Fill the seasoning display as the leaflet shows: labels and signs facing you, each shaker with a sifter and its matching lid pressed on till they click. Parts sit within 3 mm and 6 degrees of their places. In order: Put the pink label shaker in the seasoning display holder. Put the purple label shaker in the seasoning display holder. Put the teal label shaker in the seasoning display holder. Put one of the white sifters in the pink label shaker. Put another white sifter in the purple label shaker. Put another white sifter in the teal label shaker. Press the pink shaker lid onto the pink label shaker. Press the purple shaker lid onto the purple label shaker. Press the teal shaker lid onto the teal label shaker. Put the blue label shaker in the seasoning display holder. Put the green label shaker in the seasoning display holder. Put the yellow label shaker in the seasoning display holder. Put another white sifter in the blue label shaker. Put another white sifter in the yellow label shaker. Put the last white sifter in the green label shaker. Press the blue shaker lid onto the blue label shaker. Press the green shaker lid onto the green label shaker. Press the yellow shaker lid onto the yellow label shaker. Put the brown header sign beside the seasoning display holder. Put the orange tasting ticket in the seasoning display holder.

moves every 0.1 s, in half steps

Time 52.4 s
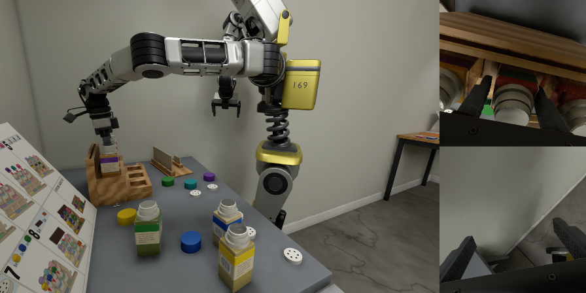C515 R512531509508576564599500487110e516426507 L409560417513599506455501589059e459486376

hold
hold
hold
hold
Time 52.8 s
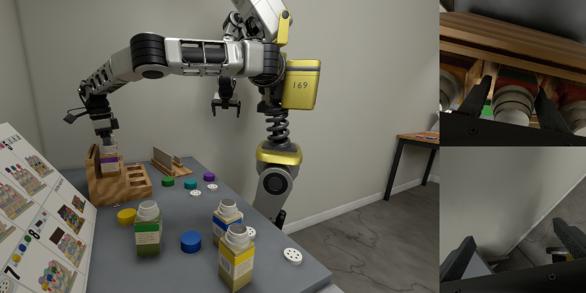C515 R512531509508576564599500488110e516426507 L409560417513599506455500589059e459486376

L496464498
L498430494500502500500
L524422493500510500500
L560440490500520500500
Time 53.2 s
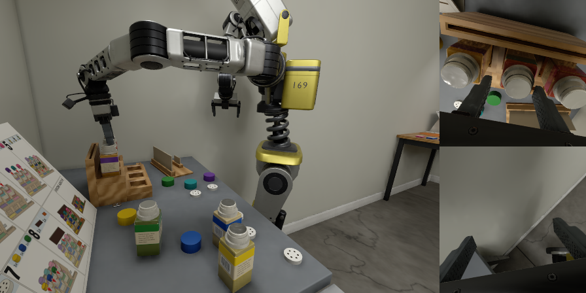C515 R512531509508576564599500487110e516426507 L412548416513599506459500591059e461481372

L587470489500528500500e532472434
L601498488500532500500
L608516489500532498500
L608522489500532498500
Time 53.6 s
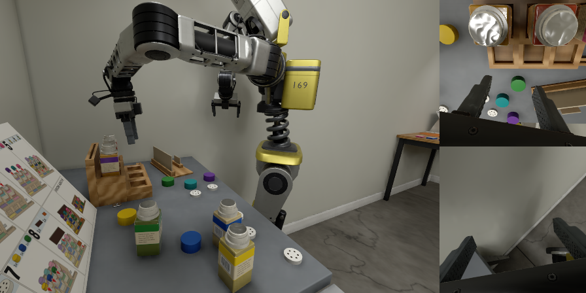C515 R512531509508576564599500487110e516426507 L433547414513599503481500598059e468478358

L608528491500532498500
L606536492500532500500
L602544490500530500500e526512470
L598548490500530498500e521508479
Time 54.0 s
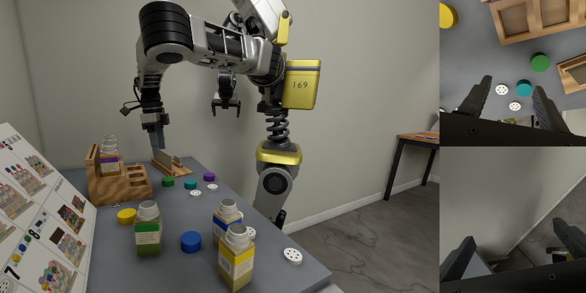C515 R512531509508576564599500487110e516426507 L455555412513599499503500600059e475480349

L596552492500530498500e515512483
L594556492500528498500e513520487
L592558490500526500500
L586560493500526500500
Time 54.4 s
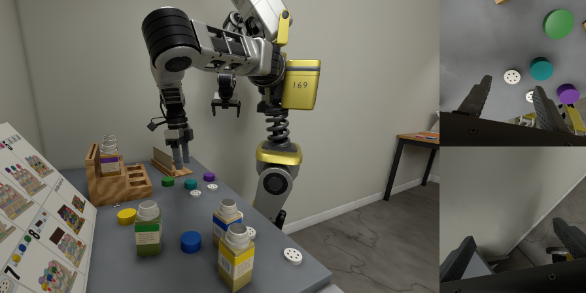C515 R512531509508576564599500487110e516426507 L475567410513599496524501597059e478484346

L564566494500520500500
L538564496500512498500
L518542499
hold
